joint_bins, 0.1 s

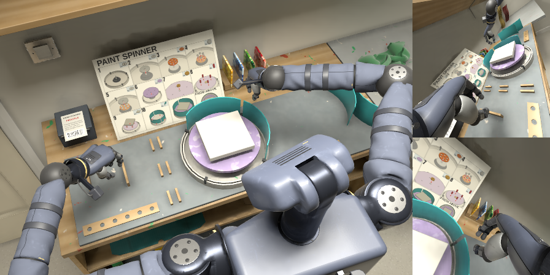R joints 104 37 -110 100 59 -64 81, 626 -147 163, 7 2 -100, 99 -11 6, 17, tips 15 31 125, 23 63 125, 6 63 125, -10 40 66, -21 39 60. L joints 75 93 -76 112 123 -47 -44, 458 346 190, 16 -19 -97, -62 74 -25, 10, tips 15 -30 124, 15 -66 126, 6 -44 74, -10 -40 66, -21 -39 60. Torso joints 674. Base. Camera -208 246 1199, 56 -15 -82, -30 -95 -3

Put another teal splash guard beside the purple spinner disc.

132 139 124 136 126 123 136 47 128 128 128 128 128 128 128 128 128 128 128 128 128 128 128 128 128 129 128 128 127 129 29 128 128 128 128 128 128 128 128 128 128 128 128 128 128 128 127 128 128 128
